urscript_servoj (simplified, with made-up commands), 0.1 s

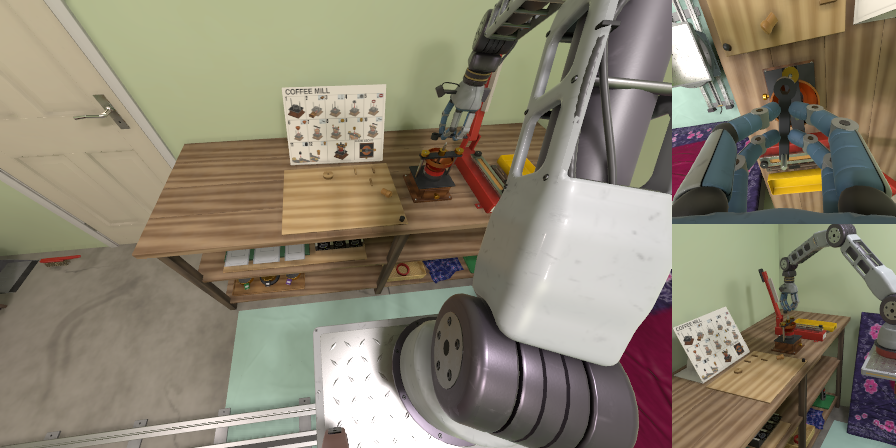R joints 22 43 78 1 60 -14, 805 -241 260, -1 3 -100, 99 -15 -2, 8, tips 18 -11 146, 18 13 146, -18 12 146, -18 -12 146. Torso joints 550. Base. Head -6 54. Camera 195 183 672, 58 -6 -81, -10 -99 0
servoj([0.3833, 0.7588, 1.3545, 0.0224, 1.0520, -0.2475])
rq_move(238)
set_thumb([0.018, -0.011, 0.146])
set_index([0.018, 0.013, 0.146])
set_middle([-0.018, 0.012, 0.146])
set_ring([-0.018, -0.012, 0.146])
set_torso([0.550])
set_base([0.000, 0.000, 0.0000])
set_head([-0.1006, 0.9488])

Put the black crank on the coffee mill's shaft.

servoj([0.4548, 0.7923, 1.3182, 0.0063, 1.0476, -0.1100])
rq_move(254)
set_thumb([0.018, 0.004, 0.139])
set_index([0.018, -0.007, 0.136])
set_middle([-0.018, -0.010, 0.135])
set_ring([-0.018, 0.010, 0.136])
set_head([-0.1016, 0.9483])
